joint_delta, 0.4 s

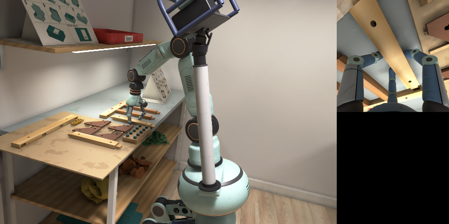R joints 22 2 115 7 51 -56, 373 -143 17, 0 0 -100, 86 50 0, 48, tips 0 -31 146, 31 18 147, -27 13 145. Torso joints 69. Base. Camera -146 1157 534, 23 -92 -31, -95 -28 12

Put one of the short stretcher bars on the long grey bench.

R495510491498497506485t500503499i491494498m505502499
